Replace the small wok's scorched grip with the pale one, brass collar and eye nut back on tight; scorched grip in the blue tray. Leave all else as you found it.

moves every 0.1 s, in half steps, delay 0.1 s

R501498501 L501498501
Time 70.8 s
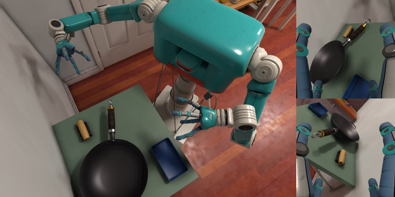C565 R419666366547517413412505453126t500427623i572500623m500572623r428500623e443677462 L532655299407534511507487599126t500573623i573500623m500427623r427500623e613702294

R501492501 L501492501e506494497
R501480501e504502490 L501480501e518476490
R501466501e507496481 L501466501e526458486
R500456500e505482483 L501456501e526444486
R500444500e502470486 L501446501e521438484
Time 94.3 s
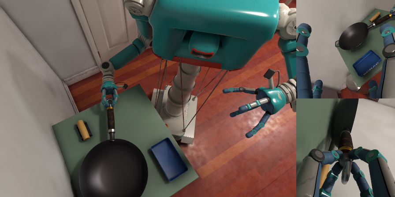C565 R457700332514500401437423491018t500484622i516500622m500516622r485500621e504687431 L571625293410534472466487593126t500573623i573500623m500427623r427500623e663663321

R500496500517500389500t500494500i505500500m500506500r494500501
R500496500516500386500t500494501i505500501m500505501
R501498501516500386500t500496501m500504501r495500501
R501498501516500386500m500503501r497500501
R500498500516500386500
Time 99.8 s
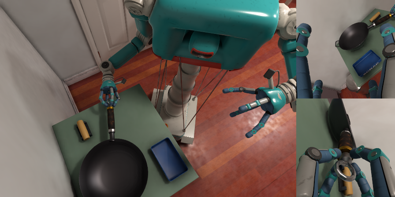C565 R457700332515500401407465486025t500480622i519500622m500519622r481500622e503687433 L571625293410534472466487593126t500573623i573500623m500427623r427500623e663663321

R500498500516500386500i502500501r497500501
R501498501518500385500
R501498501516500386500m500501501
R500498500516500386500
R500498500516500386500
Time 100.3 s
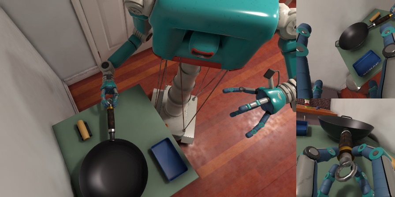C565 R457700332514499401425565488032t500477623i522500623m500522623r477500623e498686437 L571625293410534472466487593126t500573623i573500623m500427623r427500623e663663321

R499498501516500386500
R500498503518500388500
R501496501518500388500
R500496500516500386500
R500498500516500386500
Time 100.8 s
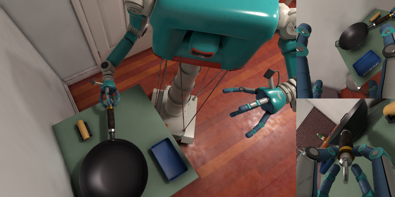C565 R457700332514500401519598502032t500477623i522500623m500523623r477500623e490683443 L571625293410534472466487593126t500573623i573500623m500427623r427500623e663663321

R500498500516500386500
R500498500516500386500
R500498503515500393500
R500498503511500433500
R500498500505500474500
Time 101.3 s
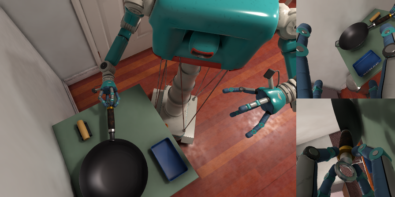C565 R457700332514500401593534513032t500477623i522500623m500523623r477500623e479678448 L571625293410534472466487593126t500573623i573500623m500427623r427500623e663663321

hold
hold
R500498500500500506500t500503501i496500500m500495500r503500501
R500496500499500510500t500511501i488500500m500488500r511500501
R501496499496500516500t500511500m500488500r512500500
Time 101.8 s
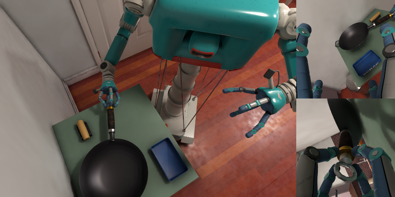C565 R457700332514500401593534513029t500479623i521500623m500521623r478500623e479678448 L571625293410534472466487593126t500573623i573500623m500427623r427500623e663663321

R501498499497500527500t500504499i494500498m500493498r506500498
R501498499492500561500t500512493i482500489m500481489r518500489
R500498500486500597500t500513492i481500488m500481488r518500489
R501498501482500612500t500515491i478500487m500478486r520500488
R500498503482500615500t500518489i474500483m500474482r524500484
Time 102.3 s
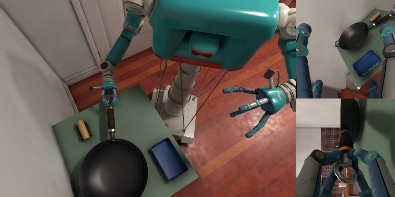C565 R457700331514500401561579509014t500486622i514500622m500513623r487500622e484681446 L571625293410534472466487593126t500573623i573500623m500427623r427500623e663663321

R500498503482500618500t500519488i473500481m500473480r525500483
R500496503482500618500t500520487i471500480m500471479r527500481
R500496503482500618500
R499496501482500618500t500522485i468500476m500468475r530500477
R500498503482500618500t500524483i466500472m500465471r533500474
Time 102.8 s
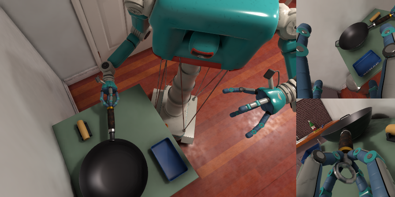C565 R457700331514500401459591494013t500487622i513500622m500513622r487500622e495685440 L571625293410534472466487593126t500573623i573500623m500427623r427500623e663663321

R500498503484500617500t500520487i472500480m500471479r527500481
R500496503484500617500
R500496503484500617500t500522485i469500476m500468475r530500478
R499498501482500618500t500520487i472500480m500471479r527500481
R500498503482500618500t500519488i473500481m500472480r525500483
